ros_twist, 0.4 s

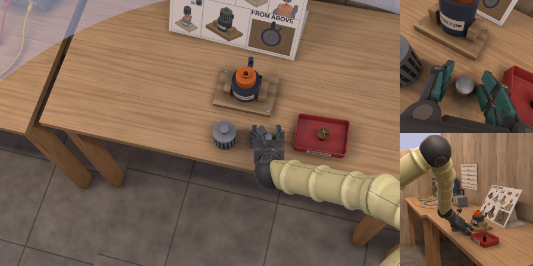R 684 116 34, 62 37 -69, 51 -86 -1, 56. Camera 148 -124 1507, 28 26 -92, 52 -85 -8

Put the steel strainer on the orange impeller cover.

twist: {linear: {x: 0.000, y: 0.000, z: -0.001}, angular: {x: 0.00, y: 0.00, z: 0.00}}
gripper: {position: 0.023}
